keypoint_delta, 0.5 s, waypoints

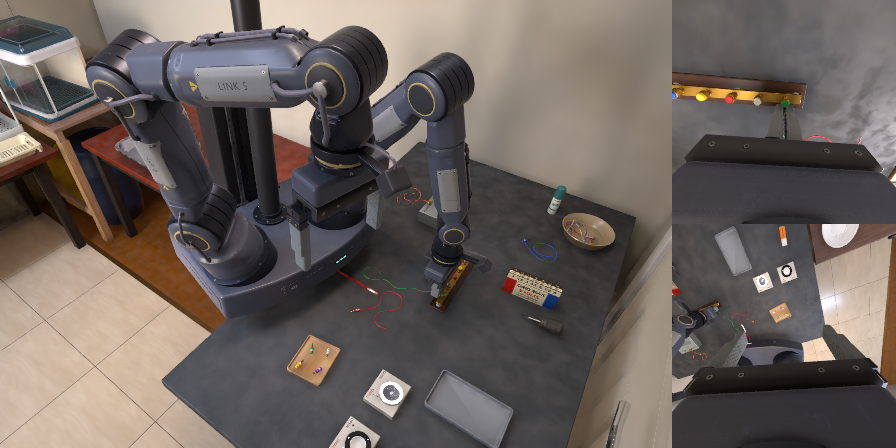R 9 396 410, 0 100 0, -77 0 -64, 110. L 257 851 692, 0 100 0, -58 0 -81, 2. Base. Camera 882, 1 67 74, 100 -1 0

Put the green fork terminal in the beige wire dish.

R501500500499500501499500501 L485478512502501505497501497 B500500500
